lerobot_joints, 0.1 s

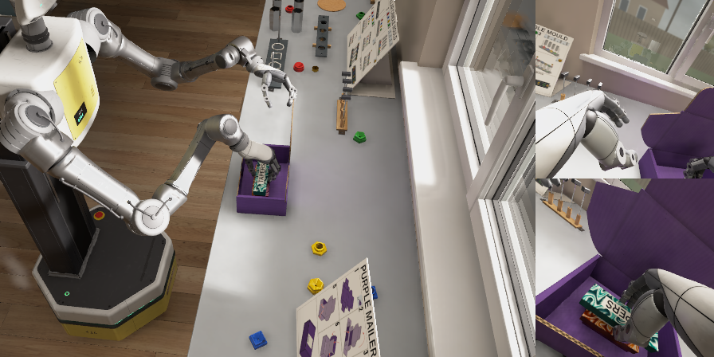R joints 44 16 -51 99 10 -91 62, 663 1 846, 5 0 -100, 100 2 5, 35, tips 14 23 134, 25 74 135, 6 74 135, -11 74 131. L joints 21 30 -5 113 45 -63 62, 694 230 952, 23 -79 -57, -96 -27 -2, 51, tips 13 -18 134, 25 -84 136, 6 -85 135, -11 -85 131. Torso joints 692. Base. Camera 768 -1112 2056, -5 67 -74, 99 10 2
{"right_j1.pos": 44.0, "right_j2.pos": 15.8, "right_j3.pos": -50.8, "right_j4.pos": 99.2, "right_j5.pos": 9.8, "right_j6.pos": -91.0, "right_j7.pos": 62.2, "right_grip.pos": 34, "right_thumb_x.pos": 14.0, "right_thumb_y.pos": 22.5, "right_thumb_z.pos": 134.1, "right_index_x.pos": 25.0, "right_index_y.pos": 74.0, "right_index_z.pos": 135.3, "right_middle_x.pos": 6.4, "right_middle_y.pos": 73.7, "right_middle_z.pos": 135.3, "right_ring_x.pos": -11.4, "right_ring_y.pos": 74.4, "right_ring_z.pos": 131.4, "left_j1.pos": 21.4, "left_j2.pos": 30.3, "left_j3.pos": -5.0, "left_j4.pos": 112.7, "left_j5.pos": 45.3, "left_j6.pos": -62.5, "left_j7.pos": 61.5, "left_grip.pos": 49, "left_thumb_x.pos": 13.2, "left_thumb_y.pos": -17.8, "left_thumb_z.pos": 134.0, "left_index_x.pos": 24.5, "left_index_y.pos": -83.9, "left_index_z.pos": 135.7, "left_middle_x.pos": 6.4, "left_middle_y.pos": -85.2, "left_middle_z.pos": 135.1, "left_ring_x.pos": -10.9, "left_ring_y.pos": -84.9, "left_ring_z.pos": 131.5, "t1.pos": 692.2, "forward.pos": 0.0, "left.pos": 0.0, "turn_left.pos": 0.0}

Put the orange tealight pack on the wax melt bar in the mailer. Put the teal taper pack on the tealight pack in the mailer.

{"right_j1.pos": 43.2, "right_j2.pos": 15.9, "right_j3.pos": -51.1, "right_j4.pos": 98.6, "right_j5.pos": 9.1, "right_j6.pos": -89.6, "right_j7.pos": 62.3, "right_grip.pos": 20, "right_thumb_x.pos": 10.5, "right_thumb_y.pos": 33.0, "right_thumb_z.pos": 132.1, "right_index_x.pos": 24.8, "right_index_y.pos": 70.1, "right_index_z.pos": 134.8, "right_middle_x.pos": 6.9, "right_middle_y.pos": 67.8, "right_middle_z.pos": 133.5, "right_ring_x.pos": -11.4, "right_ring_y.pos": 73.2, "right_ring_z.pos": 131.1, "left_j1.pos": 24.6, "left_j2.pos": 26.9, "left_j3.pos": -4.0, "left_j4.pos": 103.7, "left_j5.pos": 47.0, "left_j6.pos": -55.9, "left_j7.pos": 59.6, "left_grip.pos": 47, "left_thumb_x.pos": 13.0, "left_thumb_y.pos": -17.5, "left_thumb_z.pos": 134.0, "left_index_x.pos": 24.5, "left_index_y.pos": -83.7, "left_index_z.pos": 135.6, "left_middle_x.pos": 6.4, "left_middle_y.pos": -84.2, "left_middle_z.pos": 135.1, "left_ring_x.pos": -10.9, "left_ring_y.pos": -84.7, "left_ring_z.pos": 131.5, "t1.pos": 692.2, "forward.pos": 0.1, "left.pos": 0.0, "turn_left.pos": 0.0}
